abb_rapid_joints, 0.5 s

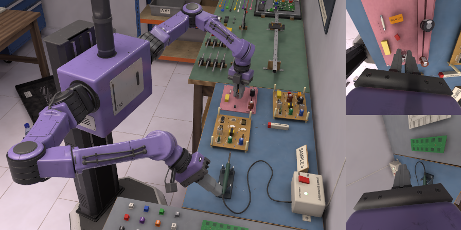R joints 115 70 68 118 52 55 119, 594 -246 953, 74 21 -64, -62 -17 -77, 0. L joints 153 79 24 116 -53 -99 -32, 425 386 850, 0 0 -100, 100 -5 0, 14. Torso joints 636. Base. Camera 835 -920 1748, -39 70 -60, 87 49 -1
T_ROB_R: MoveAbsJ [115.4,70.2,68.0,117.9,52.0,54.6,119.2], vmax, fine, tool0;
T_ROB_R: g_MoveTo 0.0;
T_ROB_L: MoveAbsJ [153.1,79.2,23.7,116.3,-52.6,-99.2,-31.8], vmax, fine, tool0;
T_ROB_L: g_MoveTo 14.5;
Set_torso [636.4];
Set_base [0.0,0.0,0.0];

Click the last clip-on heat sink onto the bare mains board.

T_ROB_R: MoveAbsJ [115.2,70.2,68.0,118.0,51.7,54.5,119.5], vmax, fine, tool0;
T_ROB_L: MoveAbsJ [137.4,57.8,39.6,111.0,-44.4,-89.2,-56.7], vmax, fine, tool0;
T_ROB_L: g_MoveTo 0.5;
Set_torso [638.1];
